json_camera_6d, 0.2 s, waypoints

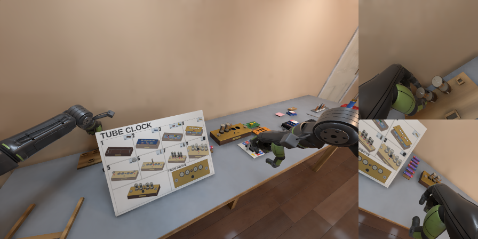R 289 135 452, 1 86 51, -31 -48 82, 17, tips 17 24 106, 17 70 108, 6 44 74, -10 41 66, -22 39 60. L -409 98 679, 0 85 52, 43 47 -77, 13, tips 15 -26 124, 16 -64 126, 6 -44 67, -9 -40 59, -21 -40 53. Base. Camera 1327, 0 -86 -52
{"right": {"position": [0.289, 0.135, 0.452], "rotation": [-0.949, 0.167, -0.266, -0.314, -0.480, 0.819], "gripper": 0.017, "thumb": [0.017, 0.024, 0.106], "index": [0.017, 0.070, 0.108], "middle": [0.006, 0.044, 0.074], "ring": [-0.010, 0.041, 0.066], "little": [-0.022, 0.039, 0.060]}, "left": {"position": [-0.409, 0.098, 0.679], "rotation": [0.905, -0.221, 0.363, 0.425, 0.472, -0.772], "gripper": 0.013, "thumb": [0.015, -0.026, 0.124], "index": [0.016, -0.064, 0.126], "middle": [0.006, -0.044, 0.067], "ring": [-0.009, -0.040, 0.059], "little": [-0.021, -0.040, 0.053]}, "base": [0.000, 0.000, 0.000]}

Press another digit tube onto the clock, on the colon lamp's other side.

{"right": {"position": [0.289, 0.135, 0.452], "rotation": [-0.949, 0.167, -0.266, -0.314, -0.480, 0.819], "gripper": 0.018, "thumb": [0.017, 0.024, 0.107], "index": [0.017, 0.070, 0.108], "middle": [0.006, 0.044, 0.073], "ring": [-0.010, 0.041, 0.066], "little": [-0.021, 0.039, 0.060]}, "left": {"position": [-0.408, 0.090, 0.674], "rotation": [0.905, -0.222, 0.364, 0.426, 0.472, -0.772], "gripper": 0.000, "thumb": [0.016, -0.038, 0.122], "index": [0.017, -0.053, 0.123], "middle": [0.006, -0.044, 0.064], "ring": [-0.009, -0.041, 0.057], "little": [-0.021, -0.041, 0.052]}, "base": [0.000, 0.000, 0.000]}
